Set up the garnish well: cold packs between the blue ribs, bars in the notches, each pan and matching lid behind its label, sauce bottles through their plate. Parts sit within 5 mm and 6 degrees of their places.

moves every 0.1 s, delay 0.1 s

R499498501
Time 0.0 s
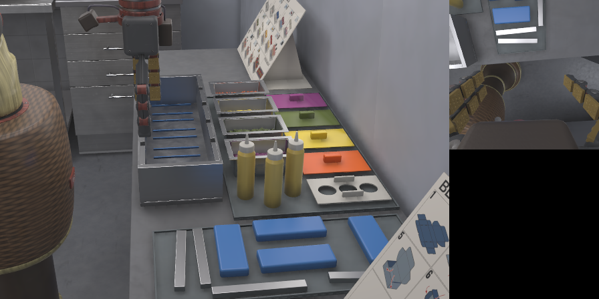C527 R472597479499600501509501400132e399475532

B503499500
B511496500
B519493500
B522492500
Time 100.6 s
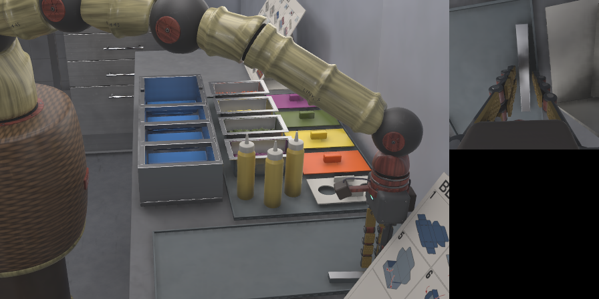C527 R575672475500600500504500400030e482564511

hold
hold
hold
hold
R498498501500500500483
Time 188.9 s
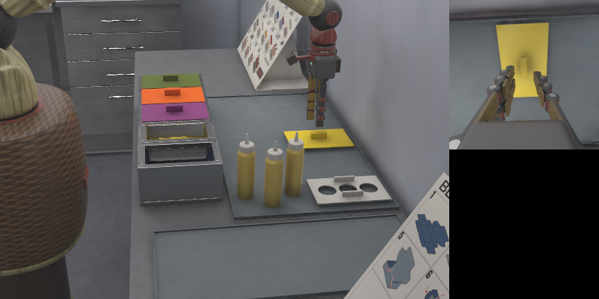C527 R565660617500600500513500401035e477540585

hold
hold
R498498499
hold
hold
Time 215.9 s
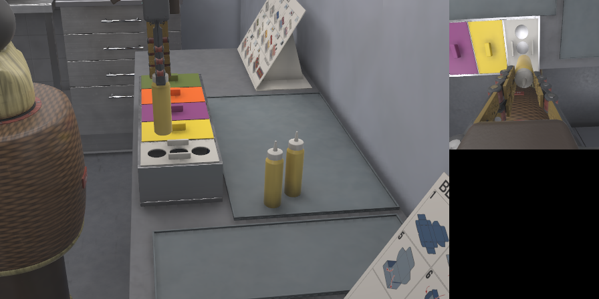C527 R467606552501600499512499401032e384472550

R497512500
R499507499
R498504499
hold
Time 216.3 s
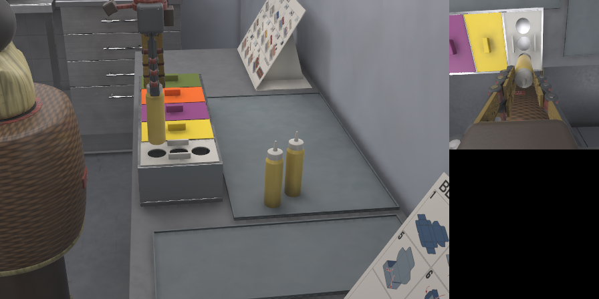C527 R465611552500600500512500401032e386473550

R498499499
hold
hold
R500510498
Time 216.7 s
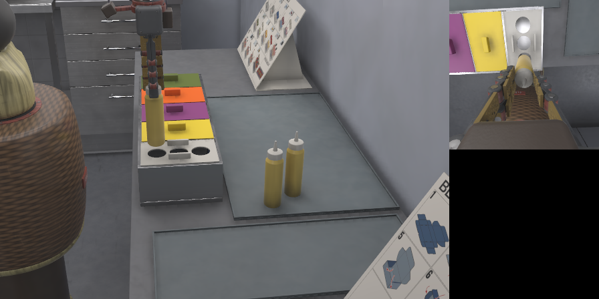C527 R465612552500600500512500401032e387473550

R500521498
R499531498
R500534499
R498536499
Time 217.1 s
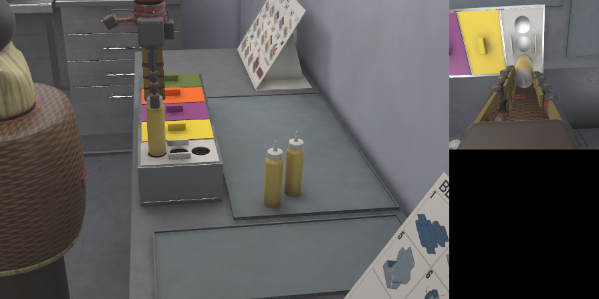C527 R465620552500600500512500401032e393475550

R498536499
R499532499
R499529499
R499521499
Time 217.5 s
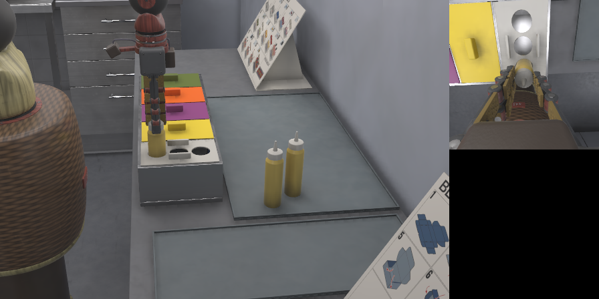C527 R465635552500600500512500401032e405479551

R498513499
R499504499
hold
hold
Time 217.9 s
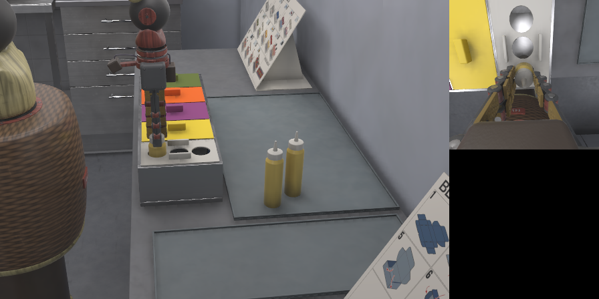C527 R465641551500600500512500401032e411482551

R499500500500500500516
hold
hold
hold
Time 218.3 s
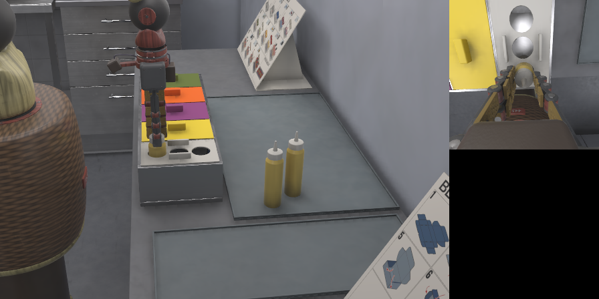C527 R465641552500600500512500401032e411482551

hold
hold
R499496499
R499486499
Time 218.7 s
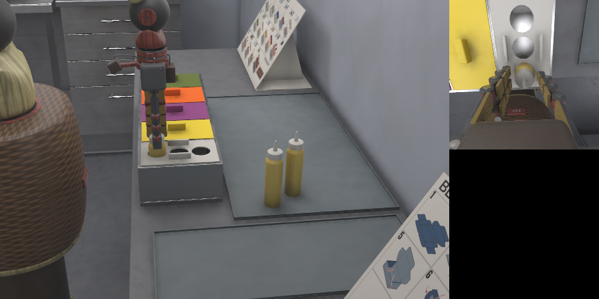C527 R465642552500600500512500401048e411482551

R499474499
R500462498
R504458497
R520462495
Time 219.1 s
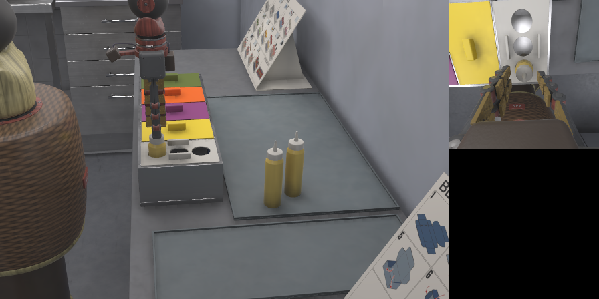C527 R465633552500600500512500401048e404479550

R535472493
R548482491
R554488489
R555491488
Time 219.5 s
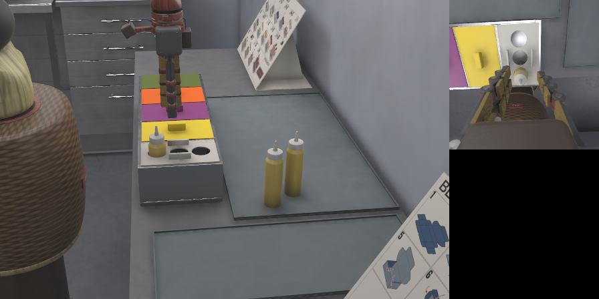C527 R477621550500600500512500401048e405477550

R553493488
R553494489
R554496489
R555500489
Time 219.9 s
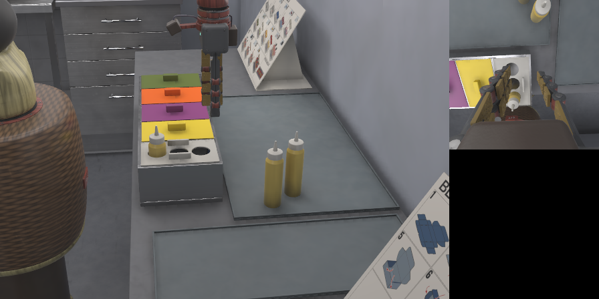C527 R500619545499600501512501401048e420481548

R554503489
R550508490
R543512492
R528515494
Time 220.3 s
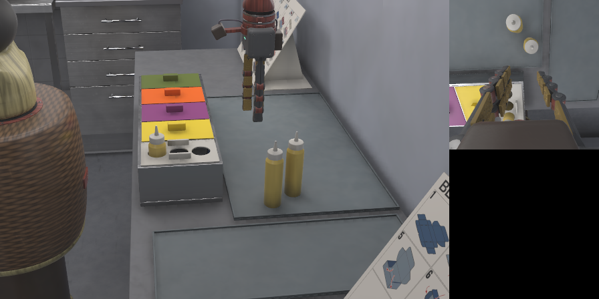C527 R522621542499600500512501401048e437489546

R515515497
R505509499
hold
hold
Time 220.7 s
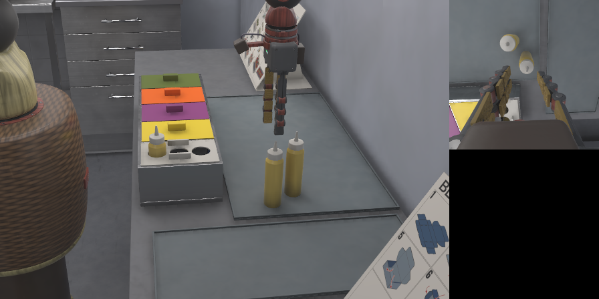C527 R531627540499600500512501401048e446495546

hold
hold
hold
R499510496
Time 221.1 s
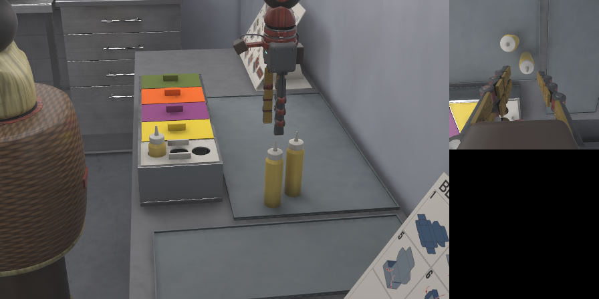C527 R531627540500600500512500401048e446495546

R499521494
R498532494
R499533497
R498528499
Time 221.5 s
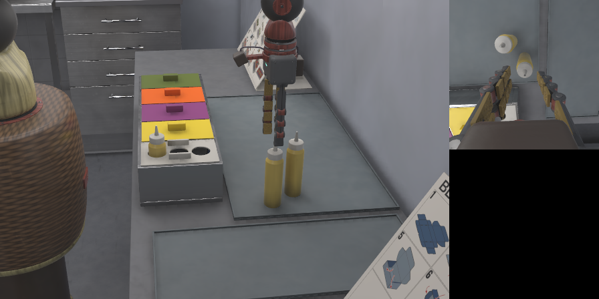C527 R531634539500600500512500401048e449498545

R499518500
R499508500
R498502500
hold
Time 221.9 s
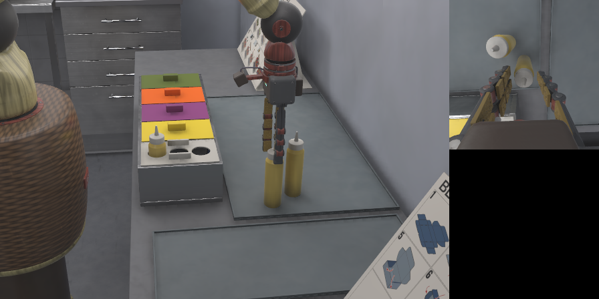C527 R531644538500600500512500401048e453502544

hold
R499498500
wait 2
R499498501
hold
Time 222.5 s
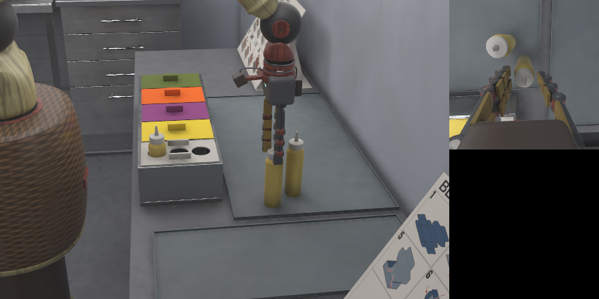C527 R531644539500600500512500401048e453502544

hold
hold
R498498500500500500480
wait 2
R499499499
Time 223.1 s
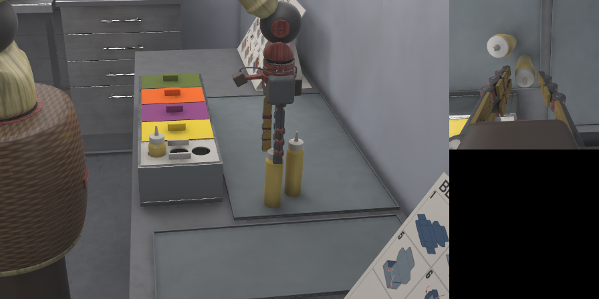C527 R531643539500600500512500401048e453502544

hold
hold
hold
hold
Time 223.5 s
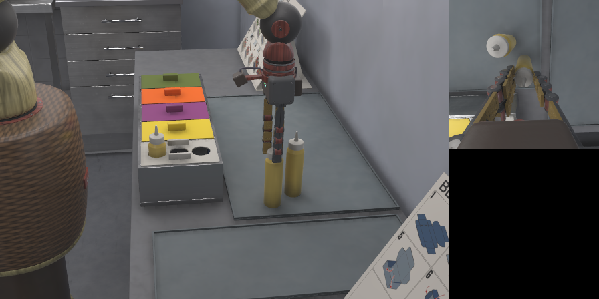C527 R531644539500600500512500401033e453502544

R499492500500500500494
R498480500
R493466502
R483455505
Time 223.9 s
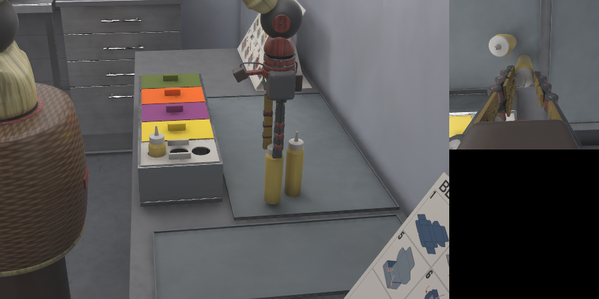C527 R531639539500600500512500401032e452501544

R472452508
R465454510
R459460511
R457465512
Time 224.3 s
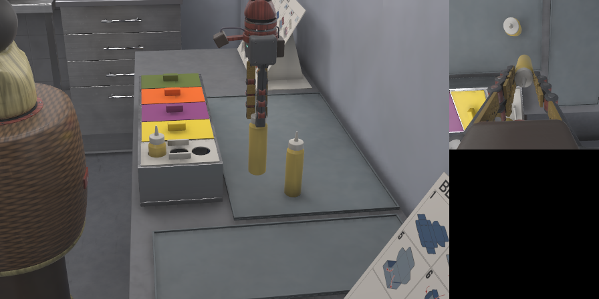C527 R519622542501600500512500401032e437489546

R454469513
R452472513
R450474514
R448478514
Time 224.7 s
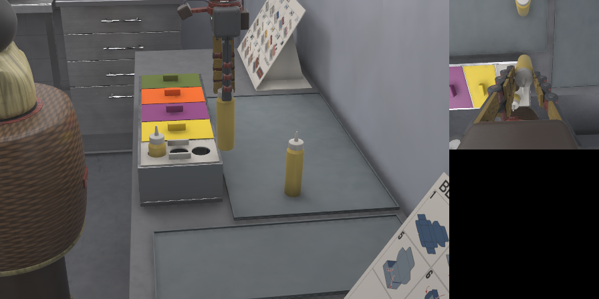C527 R501610547501600500512500401032e418479549

R449484514
R452491513
R462501510500500501500
R476512506
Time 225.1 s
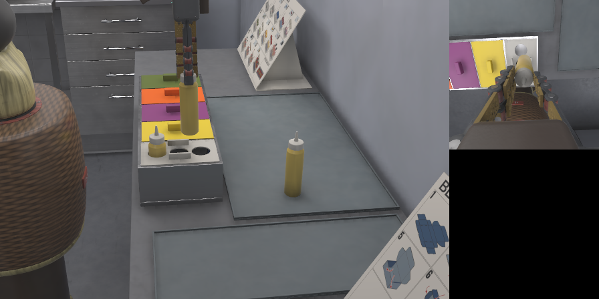C527 R482605552501600500512500401032e398474550

R488517503
R496514501
R499508499
R498505498
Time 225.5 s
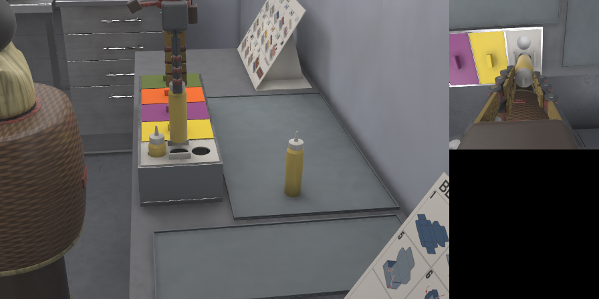C527 R478611554500600500512500401032e396474551

R497503498
hold
hold
hold
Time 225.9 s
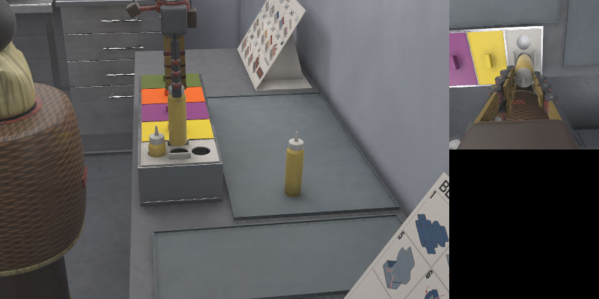C527 R477612554500600500512500401032e397475551

hold
hold
hold
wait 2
R500510498
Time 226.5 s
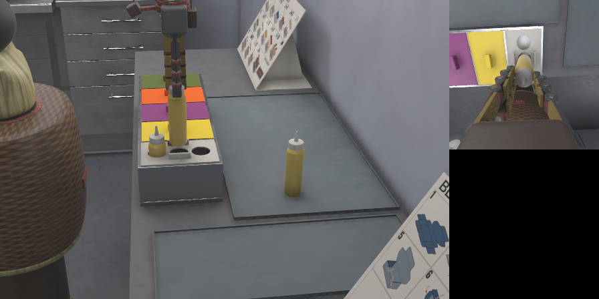C527 R477612554500600500512500401032e397475551

R500521498
R500532499
R500533499
R499536499
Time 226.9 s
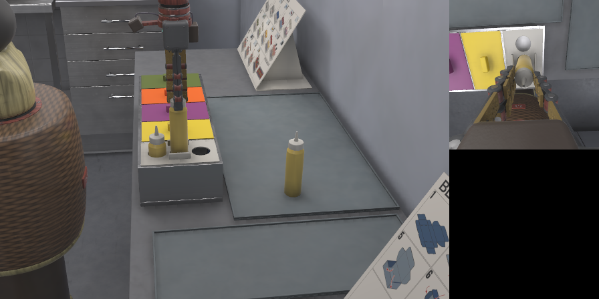C527 R478622553499600500512500401032e403477551

R498535499
R498533499
R499528499
R499520499
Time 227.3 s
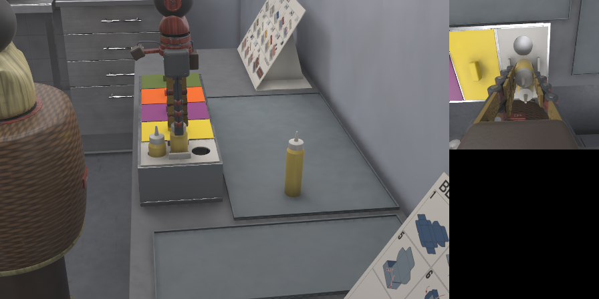C527 R477637553500600500512500401032e414482551

R499513500
hold
hold
R498500499
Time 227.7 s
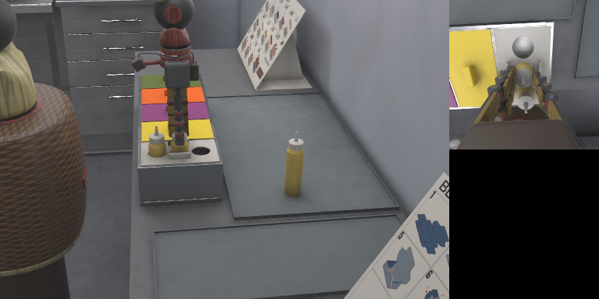C527 R478641553500600500512500401032e419484552

hold
hold
R499498499500500500500
hold
